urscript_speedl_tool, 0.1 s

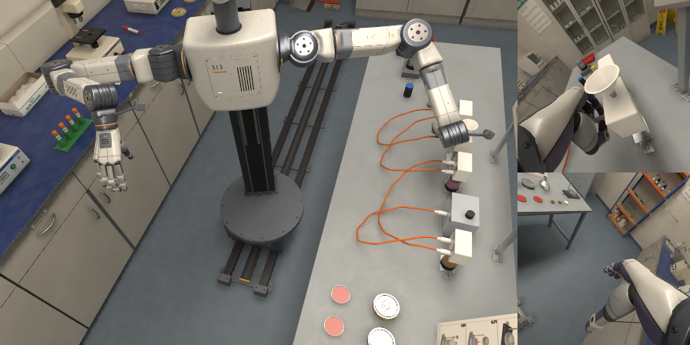R -472 812 670, 0 100 0, 2 0 -100, 96, tips 15 -12 123, 21 106 124, 4 106 125, -13 107 122, -28 104 102. L 569 1035 903, 15 98 15, -20 17 -96, 1, tips 14 -35 105, 19 -57 107, 7 -45 63, -10 -43 56, -22 -42 51. Base. Camera 1928, -8 78 61, 100 10 0

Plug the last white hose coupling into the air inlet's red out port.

speedl(in_tool([0.000, 0.000, 0.000, 0.00, 0.00, 0.00]), a=5) # right
rq_move(0) # right
set_thumb([0.000, 0.000, 0.000]) # right
set_index([0.000, 0.000, 0.000]) # right
set_middle([0.000, 0.000, 0.000]) # right
set_ring([0.000, 0.000, 0.000]) # right
set_little([0.000, 0.000, 0.000]) # right
speedl(in_tool([0.021, 0.006, 0.003, 0.00, 0.01, -0.13]), a=5) # left
rq_move(255) # left
set_thumb([0.015, -0.062, -0.050]) # left
set_index([0.015, 0.050, -0.056]) # left
set_middle([0.000, 0.000, 0.000]) # left
set_ring([0.000, 0.000, 0.000]) # left
set_little([0.000, 0.000, 0.000]) # left
set_base([0.000, 0.000, 0.00])
